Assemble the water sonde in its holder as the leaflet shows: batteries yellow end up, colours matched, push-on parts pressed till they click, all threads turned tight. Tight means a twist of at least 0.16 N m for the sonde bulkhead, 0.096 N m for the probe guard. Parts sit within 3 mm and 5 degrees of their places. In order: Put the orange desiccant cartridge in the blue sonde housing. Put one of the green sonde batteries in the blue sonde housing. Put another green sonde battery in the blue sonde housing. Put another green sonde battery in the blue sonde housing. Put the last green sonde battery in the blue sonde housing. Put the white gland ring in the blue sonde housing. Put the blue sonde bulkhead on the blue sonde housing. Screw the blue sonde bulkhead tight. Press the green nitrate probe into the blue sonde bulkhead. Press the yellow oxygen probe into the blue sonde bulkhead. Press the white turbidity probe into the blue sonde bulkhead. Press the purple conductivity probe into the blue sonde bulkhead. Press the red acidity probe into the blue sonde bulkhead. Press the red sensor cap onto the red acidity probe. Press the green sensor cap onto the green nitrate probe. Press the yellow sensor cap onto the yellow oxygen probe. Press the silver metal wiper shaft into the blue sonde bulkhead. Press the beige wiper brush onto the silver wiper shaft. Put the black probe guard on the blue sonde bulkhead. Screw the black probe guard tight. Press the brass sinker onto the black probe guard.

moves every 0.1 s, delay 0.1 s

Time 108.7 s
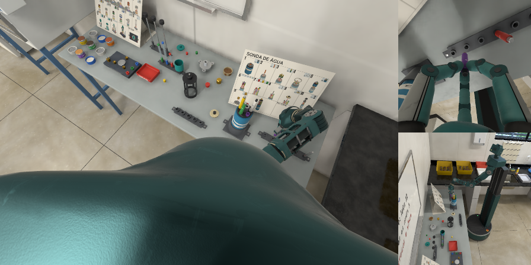C566 R594684334500600501504501400007t500489651i511506651m490506652e542628277 E515567

R466461509499503500500
R464462509499503501500
R463462509500503501500
R464462509500503501500
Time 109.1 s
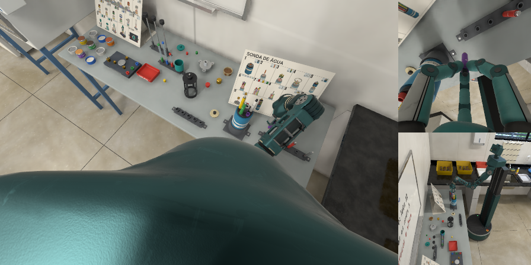C566 R580667338501600501499501400007t500489651i511506651m490506652e535632277 E515567

R464463510
R465462510499502501500
R465462510499503500500
R466464510500503500500
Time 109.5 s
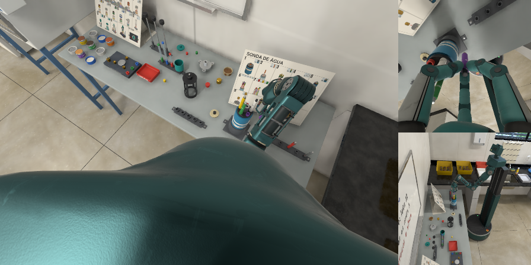C566 R565651341500600500496500400007t500489651i511506651m490506652e530632281 E515567

R470470509
R477476507500501501500
R487487504499501501500
hold
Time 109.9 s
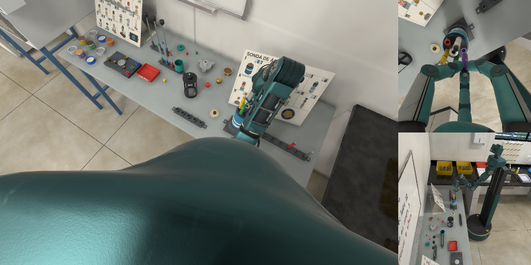C566 R553639345500600501493501400007t500489651i511506651m490506652e528630288 E515567

hold
R500500500
R500501501
R500508501
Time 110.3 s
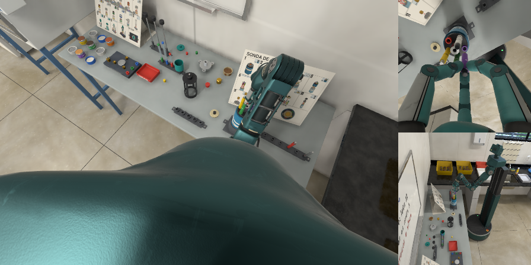C566 R553639345500600500493500400007t500489651i511506651m490506652e527629289 E515567

R501516500499500501500
R500517500
R500513500
R500511500
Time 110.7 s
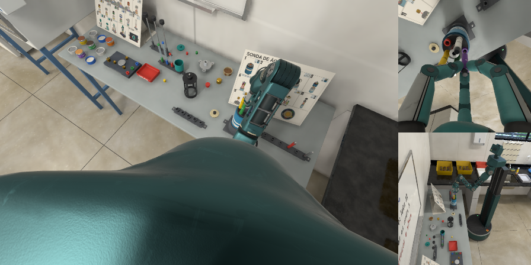C566 R553645345499600499493499400007t500489651i511506651m490506652e526631287 E515567

R500511500
R500512500
R500512500
R500509499
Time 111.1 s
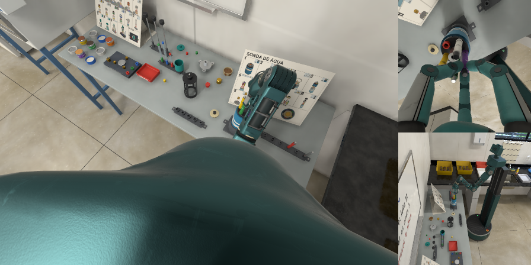C566 R553649346499600499493499400007t500489651i511506651m490506651e525632285 E515567

hold
hold
hold
R500509500
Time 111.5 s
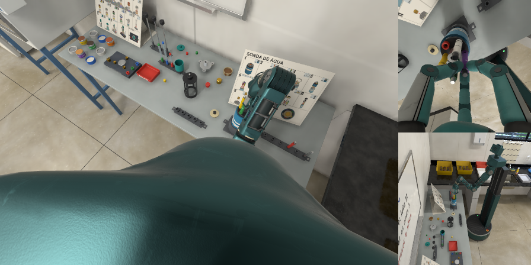C566 R553650346499600500493500400007t500489651i511506651m490506651e525633285 E515567

R500512500
R499513499
hold
R500505500499500500500
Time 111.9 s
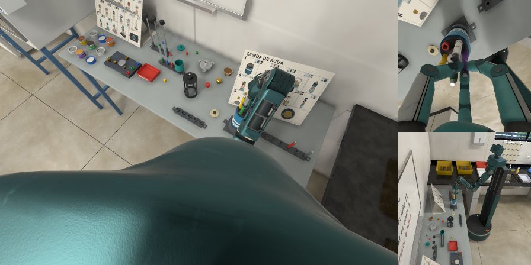C566 R554651346500600500493500400007t500489651i511506651m490506651e525633284 E515567

R500501500
R501499500
R501498500
hold
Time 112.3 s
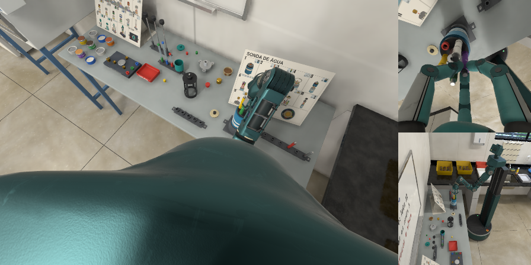C566 R553650345500600499493499400007t500489651i511506651m490506651e524633283 E515567

hold
R500499500500499500500t500512494i485491491m515491491
R500499500500497500500t500501500i499500500m501500500
R500499500500497500500t500499500i501500500m499500500
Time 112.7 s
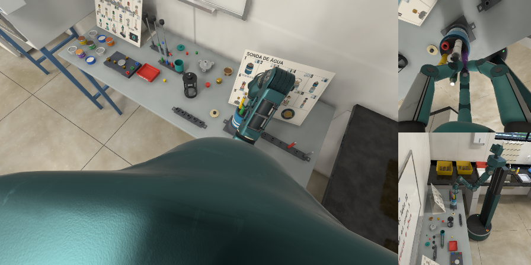C566 R553650345499600499494499400008t500489652i511506651m489506652e524633284 E515567

R500498500500498500500t500499499i501501499m499501499
R500490500t500498499i501501499m499501499
R501482499500499500500
R506484496
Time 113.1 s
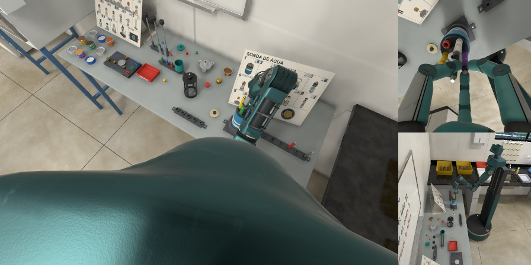C566 R553647345500600499496499400012t500486651i513507651m487507651e525632285 E515567

R513494492500500500500t500498501i501501501m499501501
R525507487500501500500t500497501m498501501
R536519482500501500500i502501501
R541526480501502500500
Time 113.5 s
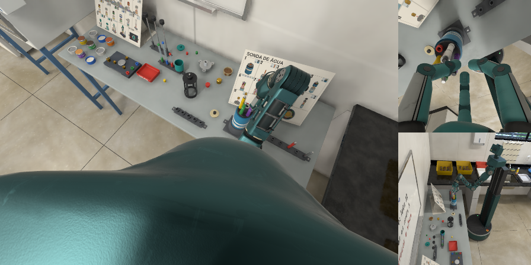C566 R561647341500600499496499400016t500483652i514508652m486508652e529631284 E515567

R543528481m499501500
R543530482
R543531484500501499500
R543532485500502499500
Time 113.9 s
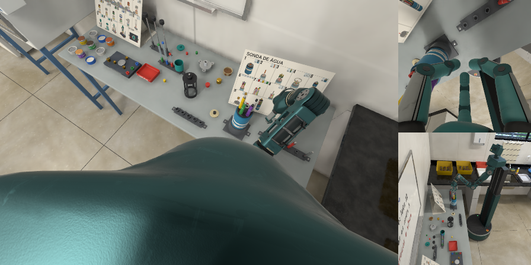C566 R579659333499600500494500400018t500482652i515509652m485509652e534632278 E515567

R543532486500502499500
R542532487500502499500
R542531487
R543532487500502500500
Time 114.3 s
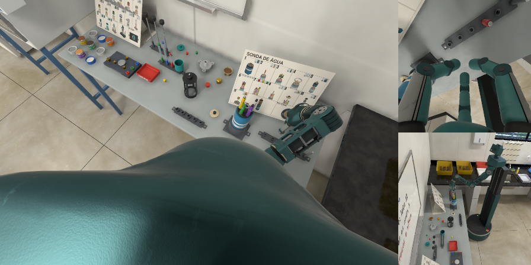C566 R597673327499600500491500400018t500482652i515509652m485509652e541630275 E515567

R542531488
R536526489501501499500
R527519491
R515510496
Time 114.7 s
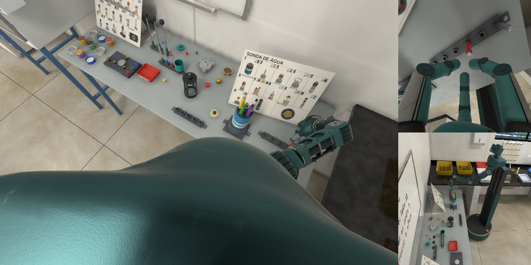C566 R613685322499600500490500401018t500482652i515509652m485509652e552622274 E515567

R505503499
R500499501500500499500
hold
R499501501t500498500i502501500m499501500
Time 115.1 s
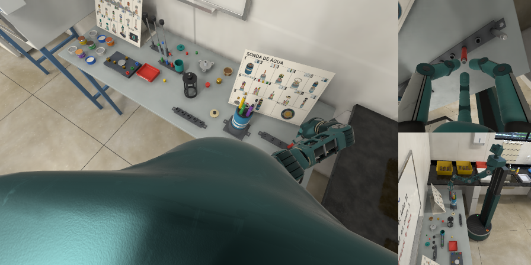C566 R616687321500600500490500401018t500482652i515509652m485509652e556619275 E515567

R499507501
R499513500
R499516500
R499517500
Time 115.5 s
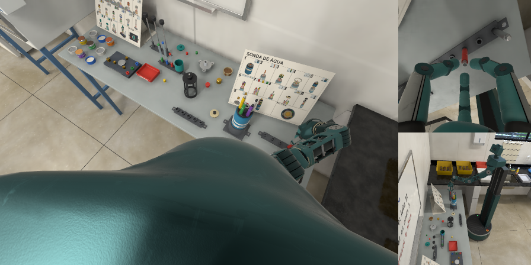C566 R616690322500600500490500401022t500481652i517510652m484509652e556619275 E515567

R500516501
R500513501
R500507500500500499500
hold
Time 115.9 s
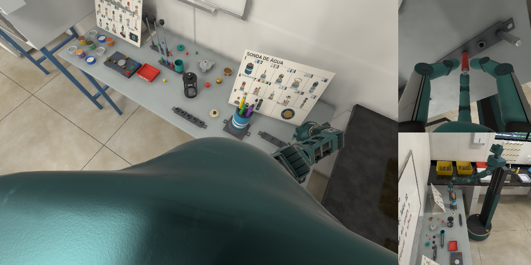C566 R615697322500600500490500401022t500481652i517510652m484509652e558616276 E515567

hold
hold
R500500500500501500500t500505500i496498500m504498500
R500500500500503500500
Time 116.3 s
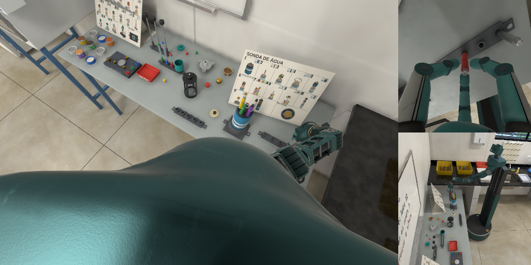C566 R616697322501600500489500401022t500481652i517510652m484509652e558617276 E515567

R500500500500503500500t500505500
R500500500500503500500t500505500i496498500m504498500
R500499500500503500500t500505500i496498500m504498500
R500498500t500501500i496498500m504498500
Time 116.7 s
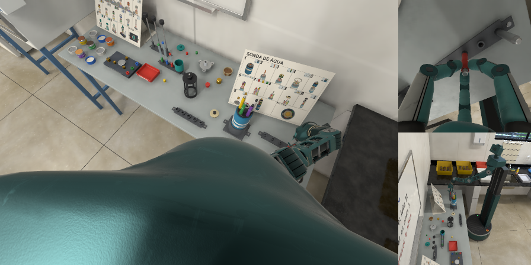C566 R616697322501600500485500401012t500487653i513508653m487507653e557618276 E515567

R500491500500501500500t500508495i489494493m511494493
R499482501t500517489i478487484m522487484
R495474503500499500500t500525484i471483476m529483476
R490468506500498500500
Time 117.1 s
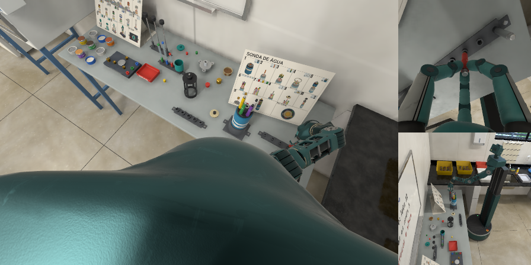C566 R615692322501600500484500401008t500488651i511506652m489506652e555620275 E515567

R481466512499495500500t500523486i472484478
R473465518499493501500
R467466523500491501500
R466468524500491500500
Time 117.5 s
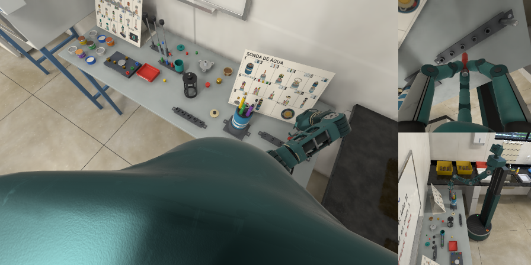C566 R606677328501600500492500400007t500489651i511506651m490506651e549624276 E515567

R466470525500490500500
R466470525500490501500
R465470525500490501500
R465470525499491501500
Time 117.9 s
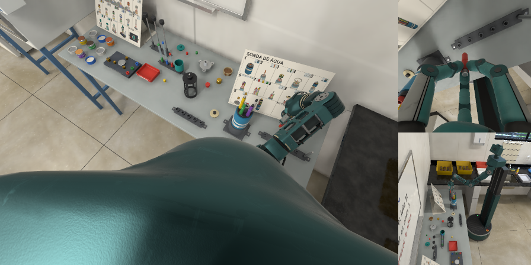C566 R592664338501600500506500400007t500489651i511506651m490506651e544626280 E515567

R465470525499491501500
R465470524500490500500
R463471523500490500500
R461472521500491501500
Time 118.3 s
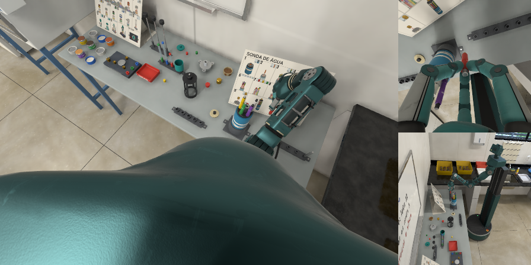C566 R577651348501600500520500402007t500489651i511506651m490506651e540624287 E515567

R459474519500491501500
R459478516500491501500
R463484511500492501500
R470489507500494500500
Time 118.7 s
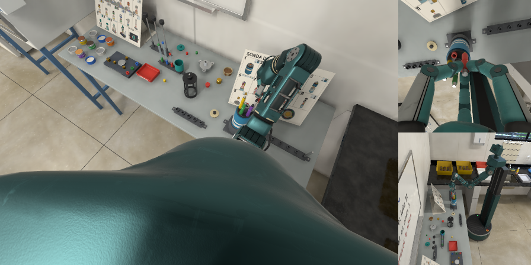C566 R559641356501600500533500406007t500489651i511506651m490506651e535622295 E515567

R483494504
R494498501
R500500500500500501500
hold
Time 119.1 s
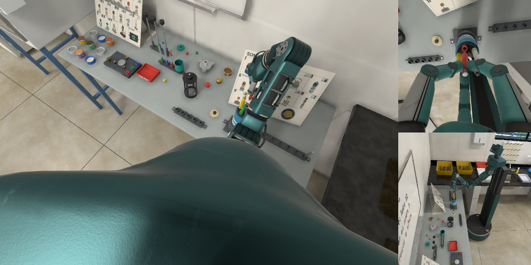C566 R553639357501600500537500407007t500489651i511506651m490506651e532622297 E515567

R501501500
R501508500500500501500
R500516500499500501500
R500517500
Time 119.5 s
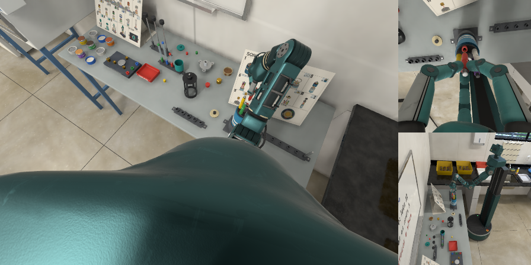C566 R553641357500600500537500407007t500489651i511506651m490506651e532622296 E515567

R500514500
R500512500
R500512500
R500512499
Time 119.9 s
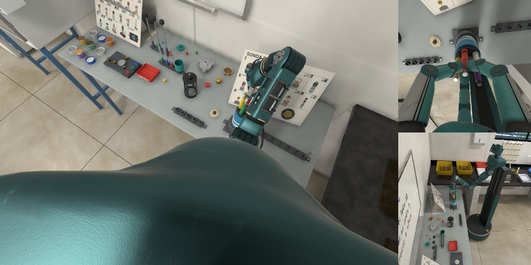C566 R553647358499600499537499407007t500489651i511506651m490506651e531624294 E515567

R500511499
hold
R500507500
hold
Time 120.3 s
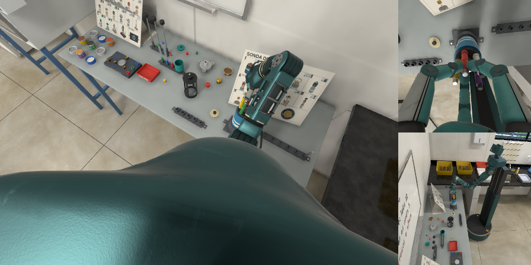C566 R554649358500600500537500407007t500489651i511506651m490506651e530625294 E515567

hold
R500509500
R500512499
R500513499
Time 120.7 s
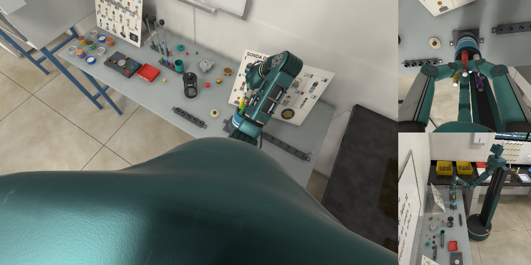C566 R554650358500600500537500407007t500489651i511506651m490506651e530625294 E515567

hold
R501505500
R500501500
R500500500
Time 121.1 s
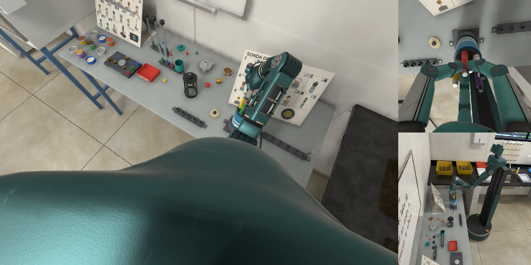C566 R554650358500600500537500407007t500489651i511506651m490506651e530626294 E515567

R500499500
hold
hold
hold
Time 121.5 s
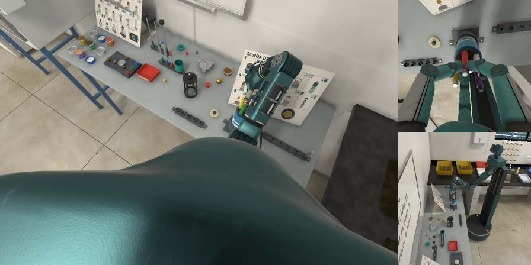C566 R553650357499600499537499407007t500489651i511506651m490506651e530626293 E515567

R500499500500501500500t500517490i479487485m521487485
R500499500500502500500t500506497i492495496m508495496
R500499500500503500500t500499500i501500500m499500500
R500498500500503500500t500499500
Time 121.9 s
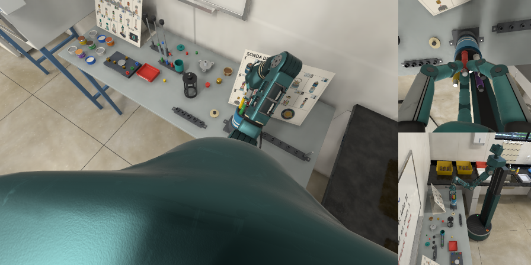C566 R553650357499600499535499406008t500488652i511507652m489506652e530626293 E515567

R500490500t500499499i501501499m499501499
R501482499t500498499i501501499m499501499
R504480495500502500500
R509483489500506500500t500497501i502501501m498501501
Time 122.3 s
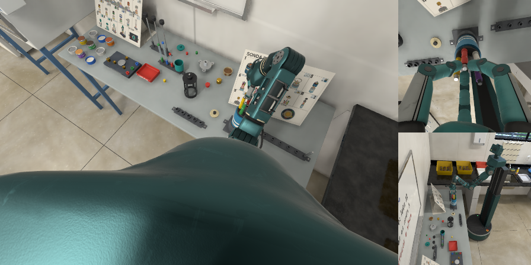C566 R554645357499600499533500405012t500486651i513507651m487507651e530625294 E515567

R519487480501511500500m498501501
R527491471501515500500t500498501i502501501m498501501
R532494465500518500500
R534494464499519500500
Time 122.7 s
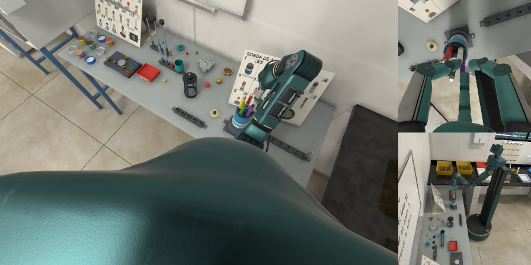C566 R562640348499600501515501401017t500483652i515509652m486508652e534625291 E515567

R534493464499519500500t500499500
R532493465500518500500
R528494470500515500500
R522495477499512500500
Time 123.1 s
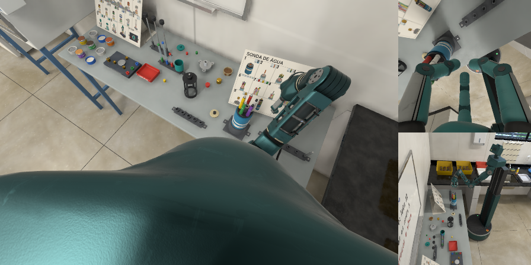C566 R576637333499600501488501401018t500482652i515509652m485509652e540626284 E515567

R512497487499507500500
hold
hold
R499500501
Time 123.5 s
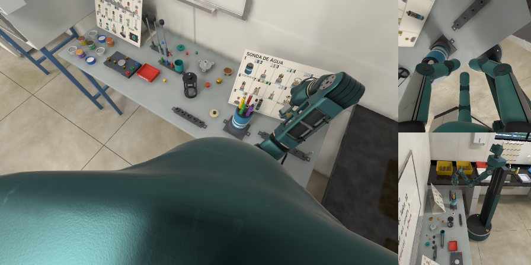C566 R581636328499600501480500402018t500482652i515509652m485509652e542626281 E515567

B500500501
B500500504
B500500509
B500500515
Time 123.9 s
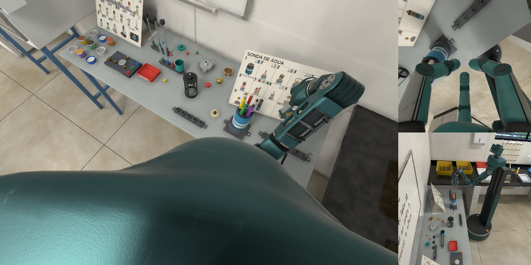C566 R581636328499600500480500402018t500482652i515509652m485509652e542626281 E515567

B500500522
R499500501 B500500529
B500500535
B500500540
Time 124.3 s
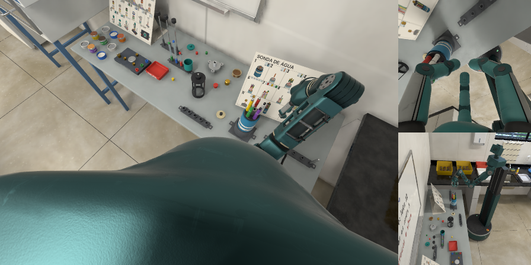C566 R581636328499600500480500402018t500482652i515509652m485509652e543626281 E515567

B500500545
R499500500 B500500550
B500500556
B499500561
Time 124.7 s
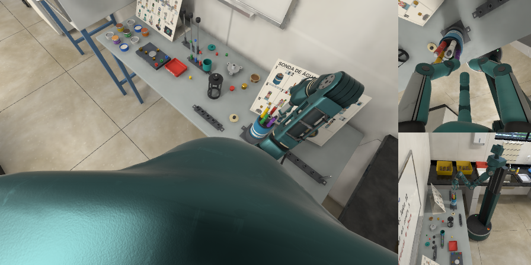C566 R580636328499600500480500402018t500482652i515509652m485509652e543626280 E515567

B499500565
B499500570
B500500574
R500500501 B499500576
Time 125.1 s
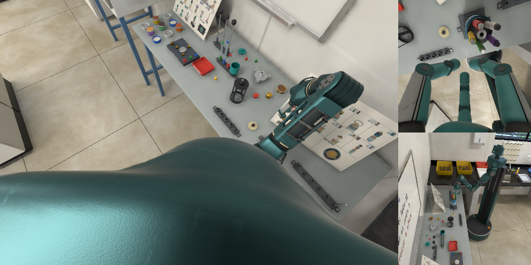C566 R580636328499600500480500402018t500482652i515509652m485509652e543626280 E515567

B499500579
B499500582
B500500584
R499499500 B499500585
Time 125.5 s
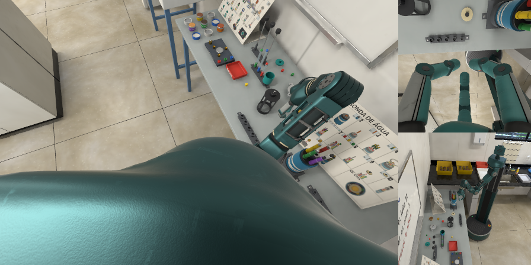C566 R580636328499600500480500402018t500482652i515509652m485509652e544626280 E515567

B499500586
B499500588
B500500588
B499500588
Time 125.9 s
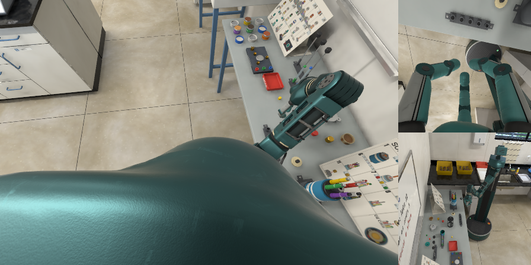C566 R580636328499600500480500402018t500482652i515509652m485509652e544626280 E515567

B499501586
B499501585
B500501583
B499501581
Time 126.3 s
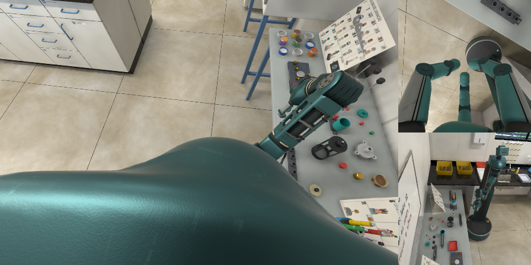C566 R580636328499600500480500402018t500482652i515509652m485509652e544626280 E515567

B499501578
B499501576
R500500499 B499501572
B499501567
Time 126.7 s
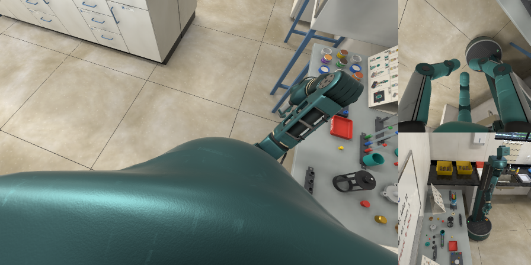C566 R580636328499600500480500402018t500482652i515509652m485509652e544626280 E515567

B499501563
B500501559
B499501554
B499501548
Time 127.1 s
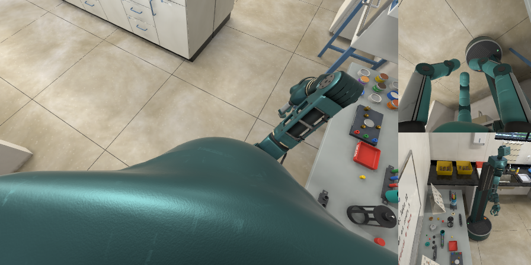C566 R580636328499600500480500402018t500482652i515509652m485509652e543626281 E515567

B499501543
B500501538
R501500499 B499501531
B499501524
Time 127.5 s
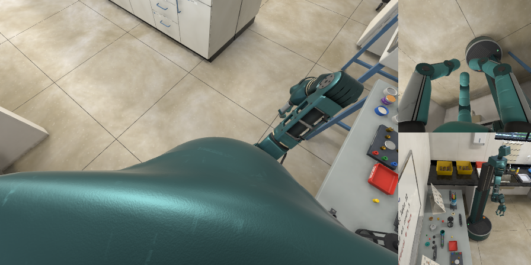C566 R580636328499600500480500402018t500482652i515509652m485509652e543626281 E515567

B499501519
B500501513
B500501506
B501501499
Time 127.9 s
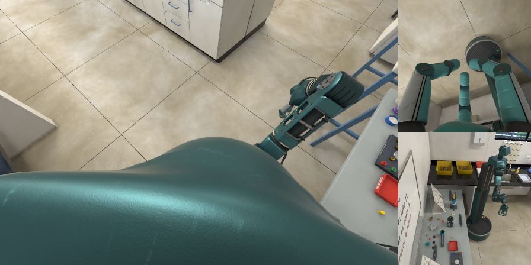C566 R581636328499600500480500402018t500482652i515509652m485509652e542626281 E515567

R501500500 B505501493
B510501485
B516501475
R501501501 B521500466
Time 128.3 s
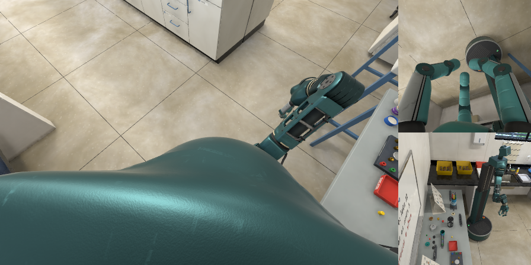C566 R581636328499600501480500402018t500482652i515509652m485509652e542626282 E515567

B526500458
B531499450
B536498443
B540498437
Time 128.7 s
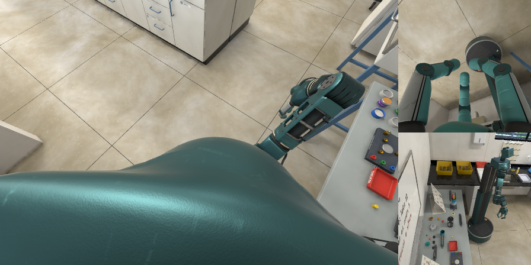C566 R581636328499600500480500402018t500482652i515509652m485509652e541626280 E515567

B544497433
R502501501 B548496428
B551495425
B554495423
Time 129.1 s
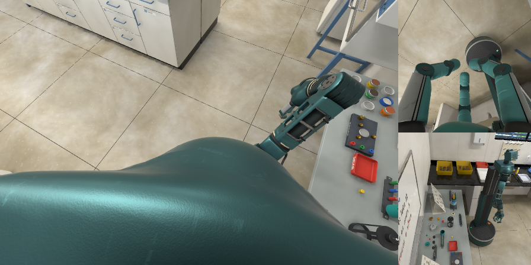C566 R581636328499600500480500402018t500482652i515509652m485509652e541626280 E515567

R501500500 B558494421
B561494418
B563493417
B564493416
